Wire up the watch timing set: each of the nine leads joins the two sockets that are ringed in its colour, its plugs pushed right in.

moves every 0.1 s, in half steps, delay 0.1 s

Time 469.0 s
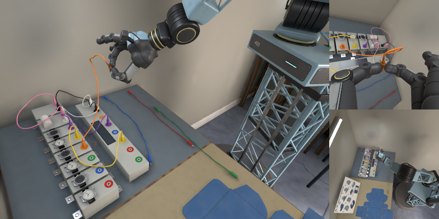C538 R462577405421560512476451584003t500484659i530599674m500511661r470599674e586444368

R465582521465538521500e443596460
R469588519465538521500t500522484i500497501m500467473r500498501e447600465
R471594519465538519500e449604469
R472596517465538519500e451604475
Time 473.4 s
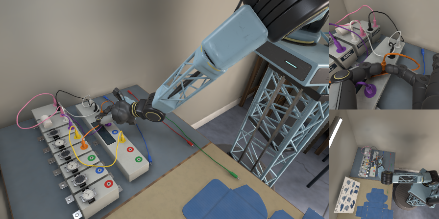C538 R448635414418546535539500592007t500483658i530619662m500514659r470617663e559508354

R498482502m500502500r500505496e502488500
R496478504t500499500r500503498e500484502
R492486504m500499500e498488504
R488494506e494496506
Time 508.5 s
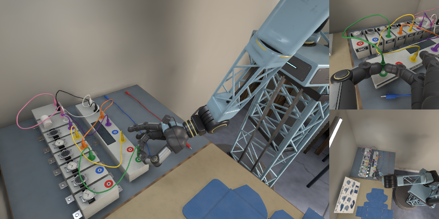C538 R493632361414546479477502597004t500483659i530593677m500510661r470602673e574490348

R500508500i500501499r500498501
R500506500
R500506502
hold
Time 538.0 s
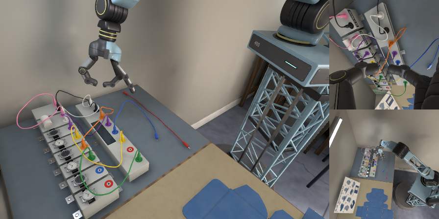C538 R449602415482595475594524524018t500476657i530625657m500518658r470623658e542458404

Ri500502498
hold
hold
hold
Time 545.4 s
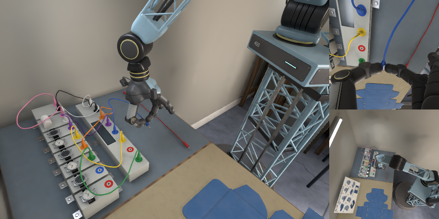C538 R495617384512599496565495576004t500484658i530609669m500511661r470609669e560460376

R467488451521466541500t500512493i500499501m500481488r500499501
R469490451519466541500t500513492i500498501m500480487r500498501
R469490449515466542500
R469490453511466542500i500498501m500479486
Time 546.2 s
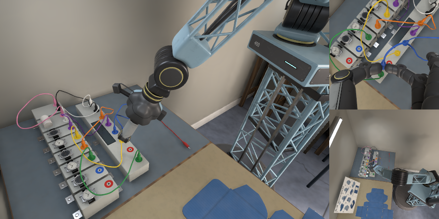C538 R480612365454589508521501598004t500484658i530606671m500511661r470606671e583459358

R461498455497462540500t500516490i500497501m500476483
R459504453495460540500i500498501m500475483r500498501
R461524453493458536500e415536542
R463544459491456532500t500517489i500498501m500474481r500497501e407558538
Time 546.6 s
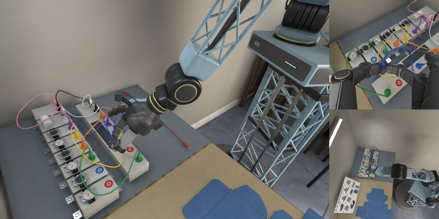C538 R472612355431572493493503600004t500484658i530603672m500511661r470604672e572459366

R465560469489462524500e409576530
R469566477492472518500t500518488i500498501m500473480r500498501
R473552479494484510500t500519488i500498501m500471479r500499501
R478530481
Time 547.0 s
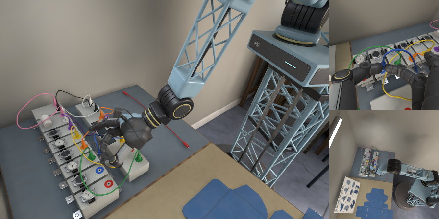C538 R464622347424559471468504594004t500484659i530601673m500511661r470601673e556472371

R486512490t500520487i500498501m500470478r500498501
Ri500497502r500497501
Rt500517489i500494503m500474482r500494503
Rt500514491i500492504m500478486r500492504
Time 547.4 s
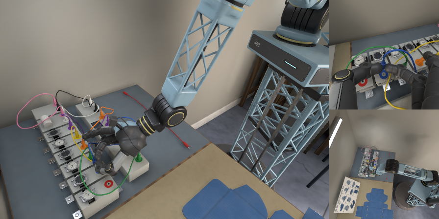C538 R461626344424557468465505593003t500484659i530599674m500511661r470599674e553478371

Rt500512493m500481489r500494503
R510506502504498504500i500498501r500498501
R516512506508498506500m500481488
R514514504506500506500t500513492i500502499m500479487r500501499
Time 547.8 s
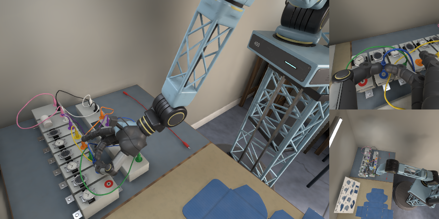C538 R462626344424556468464504593003t500484659i530592677m500511662r470593677e553478370

R506512504t500512492m500481488
R500510502r500501499
R500506500
R500506500
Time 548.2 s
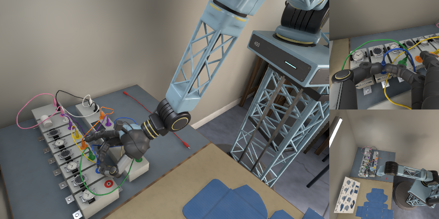C538 R464629345422555470464501593003t500484659i530594677m500511662r470593676e554481367

R500506500
hold
R500502500
hold
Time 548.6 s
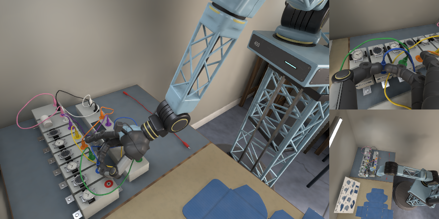C538 R464630345422555470464501593003t500484659i530594676m500511662r470594676e554482367

Rt500513492m500479487r500501500
R500502500t500516489m500475482
R500504500t500518488m500472480
R500508500t500520486m500469477
R500510500t500522485m500467474
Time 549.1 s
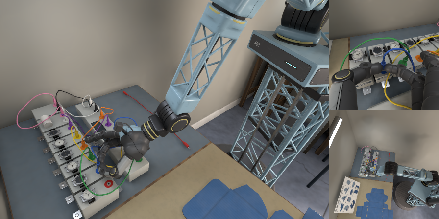C538 R464630345422555470464501593003t500484659i530594676m500511662r470595676e554482367

R500510500t500523483m500465472
R500506500
hold
hold
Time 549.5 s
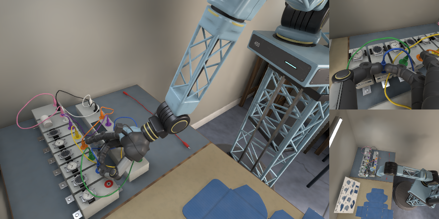C538 R464631345422555470464501593003t500485659i530594676m500511662r470595676e554483367

hold
hold
Rt500522484m500466473
R500502500t500517488i500508496m500473480r500507496
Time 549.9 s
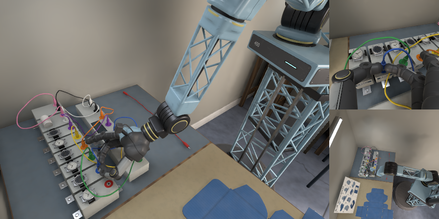C538 R464631345422555470464501593003t500485659i530594676m500511662r470595676e554483367

R500500500t500506495i500520489m500490492r500520489
Rt500498498i500522486m500504498r500522487
R500494500t500496498m500506498e506496496
R500488502i500514489m500506499r500514489
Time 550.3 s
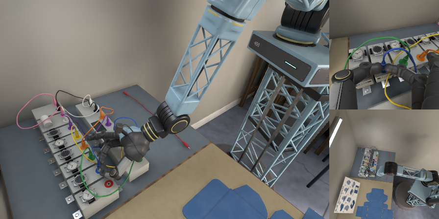C538 R464631345422555470464501593004t500484659i530610668m500512661r470611667e554483367

R498480500i500508494
R494478500t500499500m500501500
R490484498i500503498r500502498
R488494496
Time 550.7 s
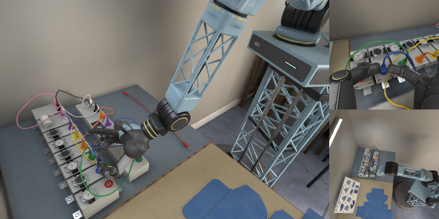C538 R463628345422555470464501593013t500481657i530622658m500517660r470624657e555480367

R490500496
hold
hold
hold
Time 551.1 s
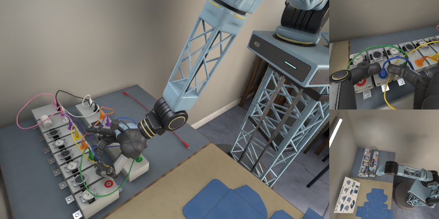C538 R461628344422555470464501593013t500481657i530625657m500517660r470624657e554480368

Rt500503500m500497500
Rt500505500m500495500
hold
Rt500504500m500495500
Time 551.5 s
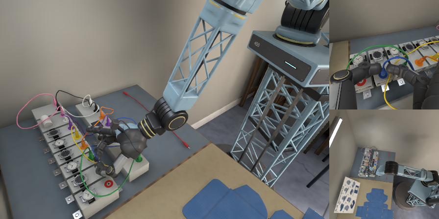C538 R461627344422555470464501593007t500484657i530625657m500514660r470625657e554480368

Rt500503500m500495500
R500502500t500499500m500499500
R500508500t500507496i500498502m500487493r500496503
R500514500t500515490i500494505m500476483r500493506
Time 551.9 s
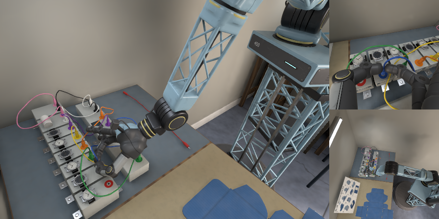C538 R461628344422555470464501593003t500485658i530625657m500511660r470624657e554480368

R500518500t500520486i500492507m500469476r500492506
R502520502t500520487i500492506m500470477r500492506
R502524502i500492506r500492506
R502528504i500492506m500471479r500492505
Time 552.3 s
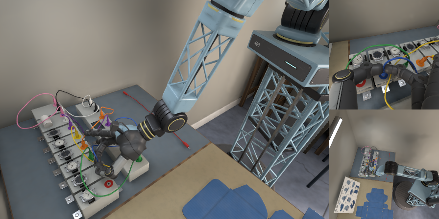C538 R461629344422555470464501593000t500487656i530616664m500510658r470615664e554482368

R502526504i500492505r500492505
R504530504t500518489i500492505r500492505
R504534504i500493504r500492505
R504538504i500492504r500492504
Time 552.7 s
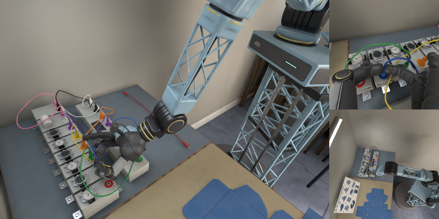C538 R461630344422554469464501593000t500487655i530607671m500510658r470606670e553483368

R504540504i500493504r500492504
Ri500494503r500493504
R504540504i500495502r500495503
hold
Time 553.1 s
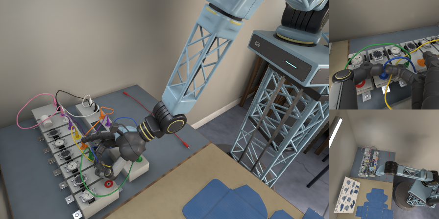C538 R460630344422554469464501593000t500487655i530599675m500510657r470597675e553484368

Ri500497501
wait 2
R502528502t500515492i500502499m500474484r500502499
R500516500500500500500t500506497i500513493m500487493r500514493
R500510500t500494502i500525485m500505501r500517491
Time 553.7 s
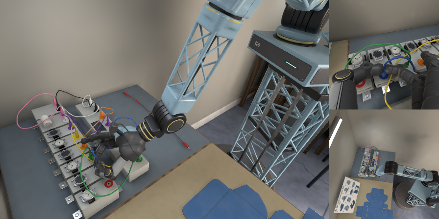C538 R460630344422555469464501593000t500487655i530596675m500510657r470596676e553483368

R500500500t500490503i500521487m500511503r500520487
R506476502t500489503i500516489m500513503r500515490
R514446506i500509492m500511503r500512490e518450506
R528414513t500496501i500506495m500504501r500509493e532420513
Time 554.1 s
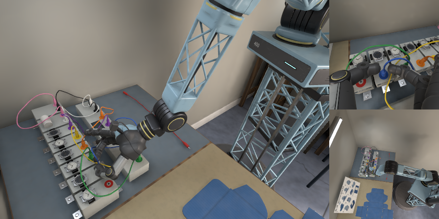C538 R461627344422555469464501593018t500478657i530620661m500520660r470618663e553481369

R536400515t500499500m500499500e541404521
R538394519502498500500m500498500e547396529
R537394525506494498500e551396535
R535398541516484498500e549394547
